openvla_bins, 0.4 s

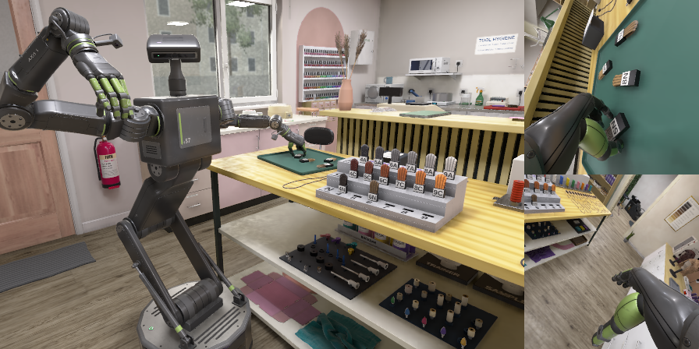R -346 -143 761, 2 96 28, 81 15 -57, 96, tips 15 -12 123, 21 106 124, 4 106 125, -13 107 122, -28 104 102. L 198 -107 1784, 18 77 62, -93 -7 35, 27, tips 14 -18 124, 15 -76 125, 7 -44 68, -10 -41 61, -22 -40 54. Base. Camera 421, -2 -96 -28

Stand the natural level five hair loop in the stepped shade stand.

128 128 128 128 128 128 255 128 128 128 128 128 128 128 128 128 128 128 128 128 128 128 127 120 126 120 127 132 74 128 128 128 128 128 128 127 128 132 128 128 129 128 129 131 128 128 128
